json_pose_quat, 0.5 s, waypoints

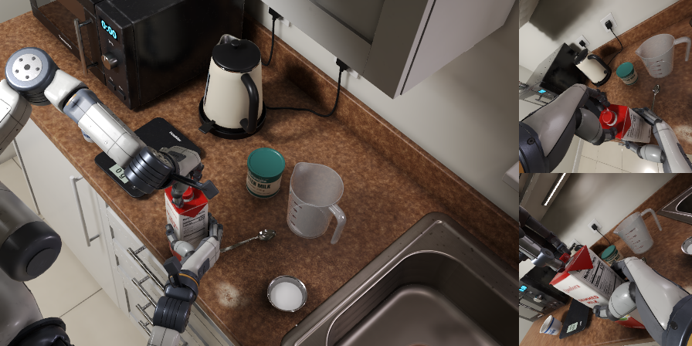R 454 21 133, 29 93 -20, 95 -30 -1, 61, tips 13 10 124, 21 85 125, 4 86 126, -12 88 122, -27 88 110. L 455 28 240, 4 2 -100, -88 -47 -4, 43, tips 15 -18 125, 24 -76 126, 6 -76 125, -10 -40 66, -22 -40 59. Camera 4 -556 1248, 46 41 -79, 74 -67 8
{"right": {"position": [0.454, 0.021, 0.133], "rotation": [0.378, -0.628, -0.454, -0.507], "gripper": 0.061, "thumb": [0.013, 0.010, 0.124], "index": [0.021, 0.085, 0.125], "middle": [0.004, 0.086, 0.126], "ring": [-0.012, 0.088, 0.122], "little": [-0.027, 0.088, 0.110]}, "left": {"position": [0.455, 0.028, 0.240], "rotation": [0.018, -0.856, 0.516, -0.011], "gripper": 0.043, "thumb": [0.015, -0.018, 0.125], "index": [0.024, -0.076, 0.126], "middle": [0.006, -0.076, 0.125], "ring": [-0.010, -0.040, 0.066], "little": [-0.022, -0.040, 0.059]}}

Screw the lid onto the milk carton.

{"right": {"position": [0.454, 0.022, 0.130], "rotation": [0.378, -0.629, -0.454, -0.505], "gripper": 0.046, "thumb": [0.013, 0.035, 0.120], "index": [0.020, 0.071, 0.124], "middle": [0.004, 0.077, 0.125], "ring": [-0.012, 0.085, 0.122], "little": [-0.028, 0.089, 0.109]}, "left": {"position": [0.455, 0.027, 0.240], "rotation": [0.017, -0.855, 0.518, -0.011], "gripper": 0.032, "thumb": [0.015, -0.024, 0.125], "index": [0.024, -0.069, 0.126], "middle": [0.006, -0.070, 0.125], "little": [-0.021, -0.040, 0.058]}}
